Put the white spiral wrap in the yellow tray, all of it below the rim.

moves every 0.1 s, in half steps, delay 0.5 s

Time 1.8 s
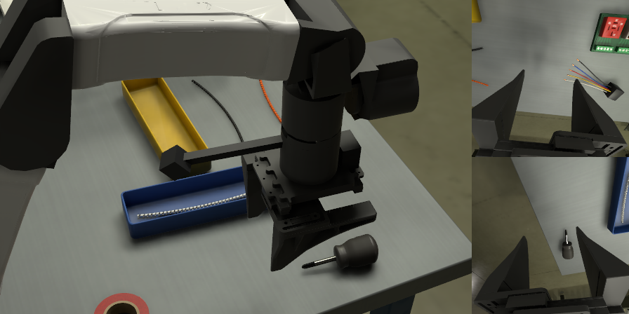C543 R509657383498600501473498596075 L469659524499600498472502596075

hold
R496500508
R490500521501502496494
R480502544
R466508570501502496493
R451516599501502497500
R445524618499502498494
R443536625499506498500
R442548626497508499493
R446556615
R452562601496510501497
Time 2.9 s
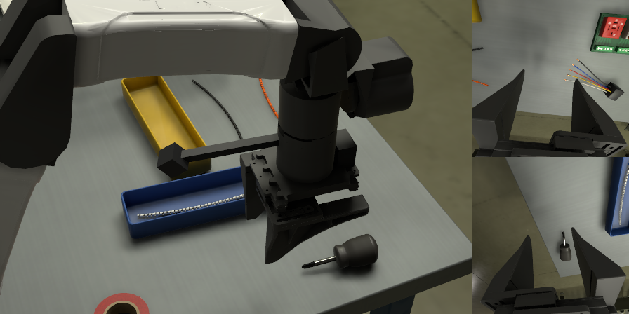C543 R507658387497600501473498596062 L469659524500600498472502596075

R461562580
R474556558
R484544538
hold
hold
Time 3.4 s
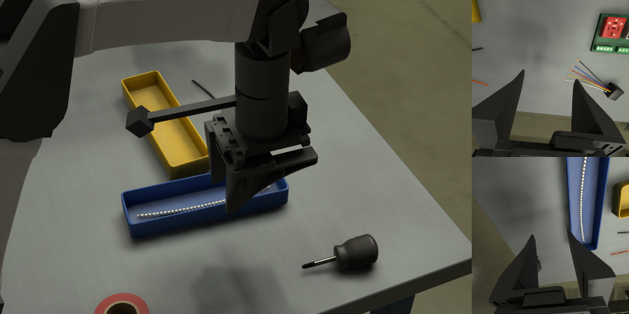C543 R497663407497600500469499595049 L469659524500600498472502596075

hold
R495522504495504504483
R494534507
R495546508495502504472
R495560510
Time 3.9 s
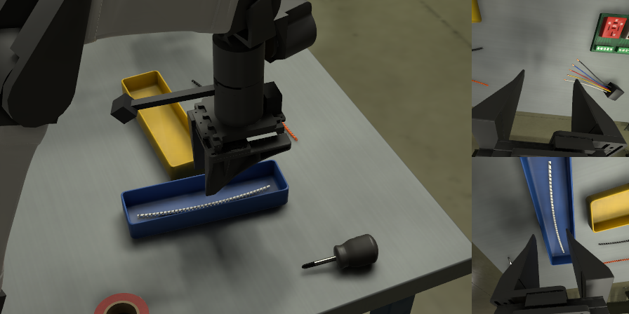C543 R492669418496600500471499596046 L469659524500600498472502596075

R495572510
R495574508
R496574508
R498566507
R500556506
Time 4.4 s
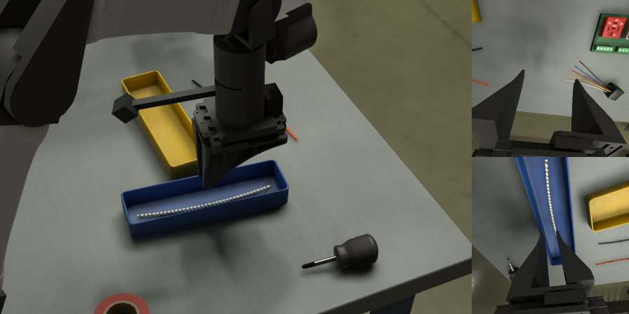C543 R492670419496600500473499596016 L469659524500600498472502596075

R502546506
R499538504
hold
R496526501
hold
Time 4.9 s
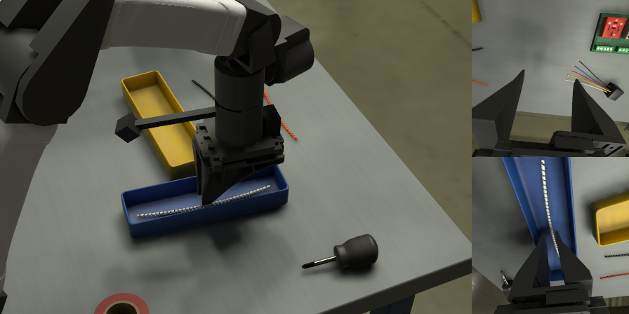C543 R491679419495600499473500596016 L469659524500600498472502596075

hold
R496524499497502503484
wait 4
R496524499
hold
hold
R494510500499500503500
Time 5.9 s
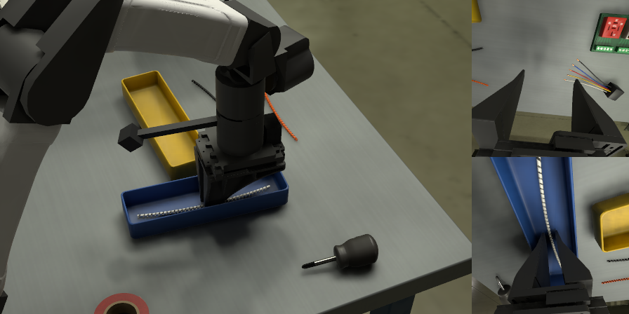C543 R492682420496600500473499596016 L469659524500600498472502596075

R495486504501498502500
R496454506503494501500
R496420508504492499500
R497400510506484498500
R495400510506470500500
R486414509505458502500
R476432515502446506500
R468450522502438506500
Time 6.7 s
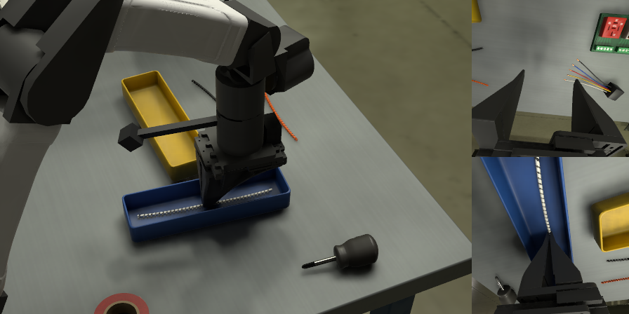C543 R492682420495600500473499596001 L469659524500600498472502596075

R464460535502432506500
R464472541502430506500
R466482547502430506500
R468492548502430506500
R471500549500432506500
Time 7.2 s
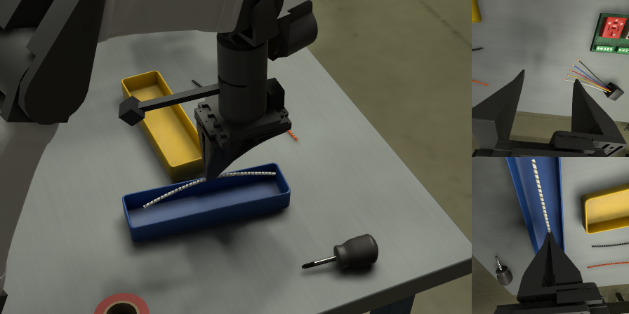C543 R493670422496600501462498592001 L469659524500600498472502596075

R472504551499432504500
R472504551501432504500
R472506553501430504500
R472506553501430504500
R473508555501430502500
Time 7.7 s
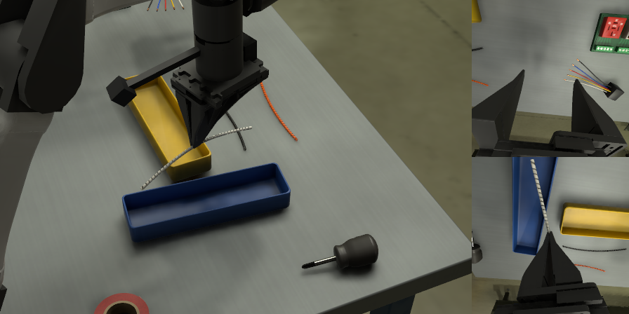C543 R488663429497600502432497573001 L469659524500600498472502596075

R474510556503430501500
R472514557503430501500
R474518556503430501500
R476522556501430502500
R474528552501430502500
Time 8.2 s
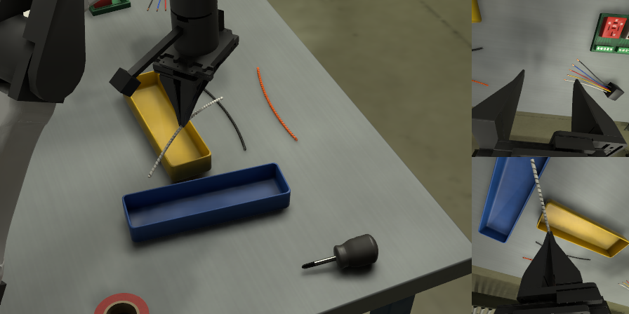C543 R483662438497600502410496544001 L469659524500600498472502596075

R474530546499434503500
R474530539497442503500
R480526533499454503500
R487520524499468503500
hold
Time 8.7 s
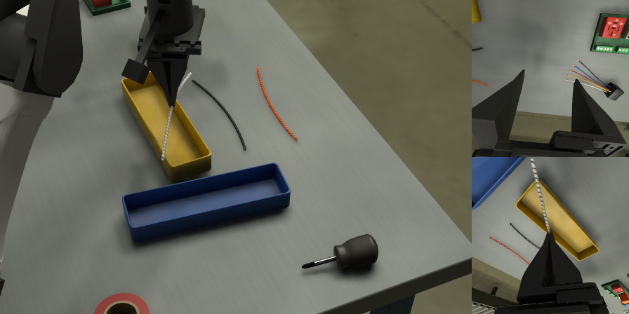C543 R479663449498600504400497509001 L469659524500600498472502596075

hold
hold
hold
R496520512497488503500
R495530517497482503500
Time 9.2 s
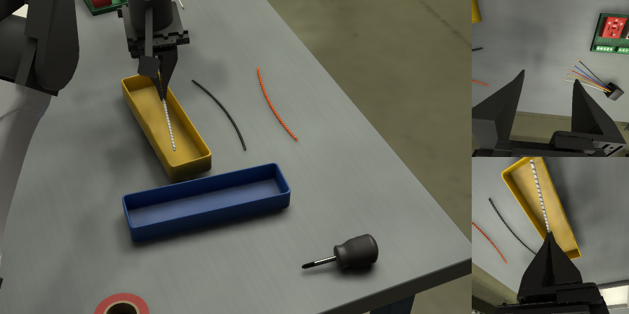C543 R476666455497600503402498480001 L469659524500600498472502596075

R495542517496470506500
R492552514494462507500
R491558510494460507500
R492562507494466507500
R491572503
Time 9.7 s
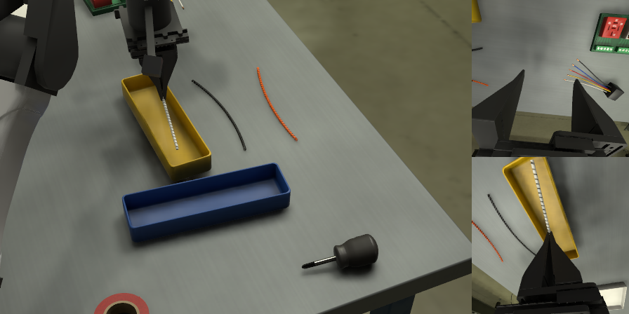C543 R476666455497600503403498477001 L469659524500600498472502596075

R492578501
R492578503
R494572507
R495558510
R496546512
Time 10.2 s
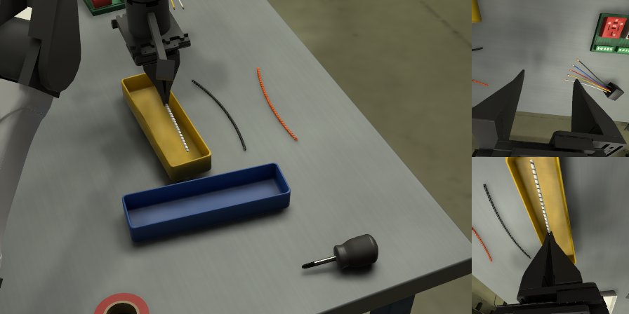C543 R476671457496600501407497463001 L469659524500600498472502596075

hold
hold
hold
hold
hold
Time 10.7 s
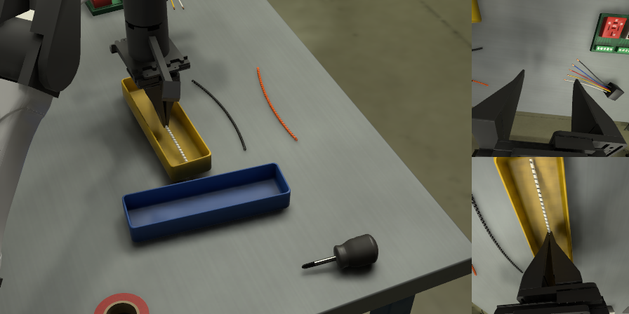C543 R476679455495600498409495459001 L469659524500600498472502596075

R489528500496496506515
hold
hold
hold
R491522499
R492500501499496503500
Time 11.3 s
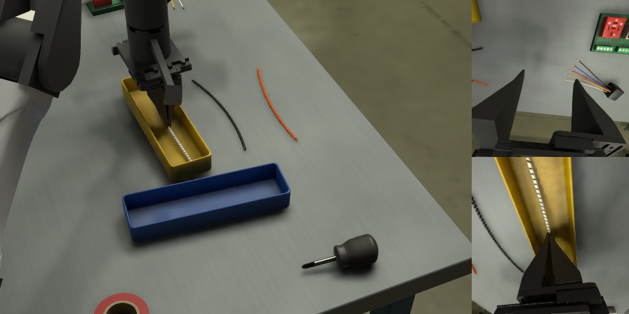C543 R476680457496600500409496458001 L469659524500600498472502596075

R492470501503496501500
R491430499506496500500
R490388495510496498526
R484360485
R477348472514496497540
R472364463512494498533
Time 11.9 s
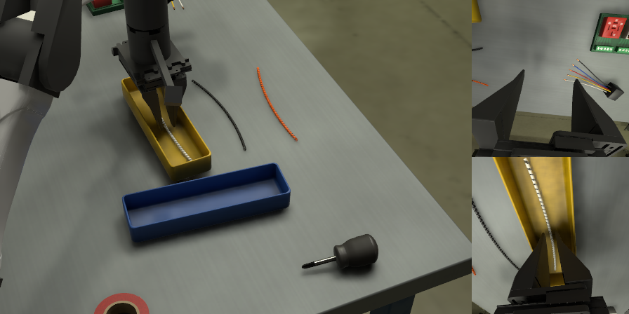C543 R476681457495600500409496458016 L469659524500600498472502596075

R470398460
R473438467
R477476472495496504500
hold
hold
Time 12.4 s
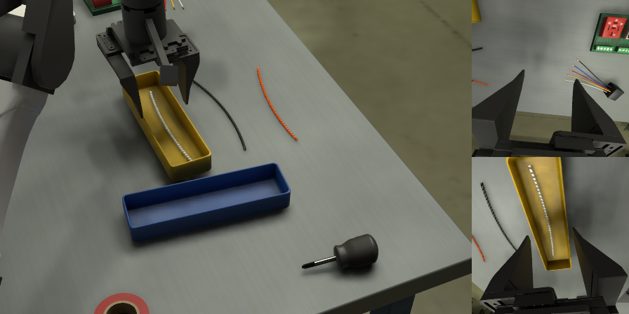C543 R475668455496600502409497458074 L469659524500600498472502596075

hold
hold
R488496496499496503500
hold
hold
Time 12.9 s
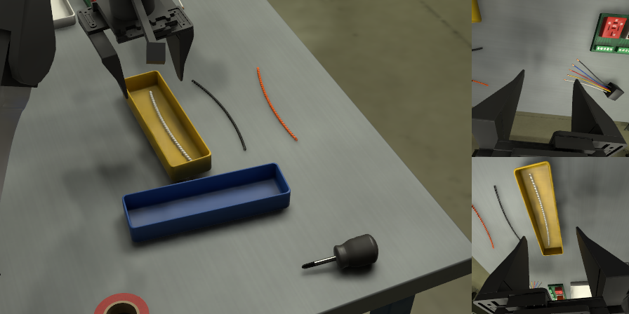C543 R473658451497600505409500458075 L469659524500600498472502596075

hold
hold
hold
hold
hold
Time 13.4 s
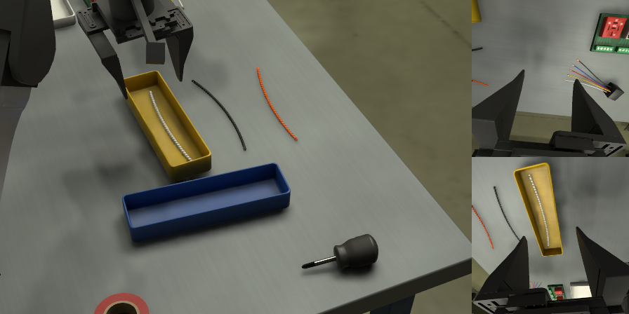C543 R473658450497600505409499458075 L469659524500600498472502596075

hold
hold
hold
hold
hold
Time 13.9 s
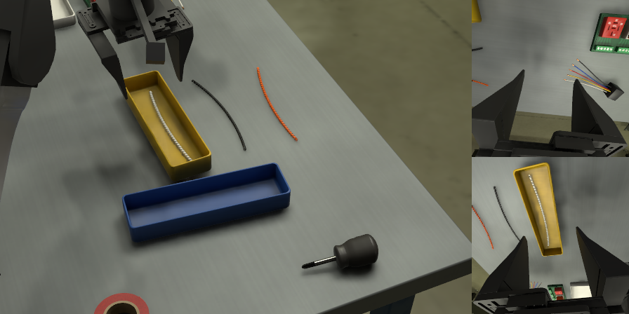C543 R473658450497600505409499458075 L469659524500600498472502596075

done
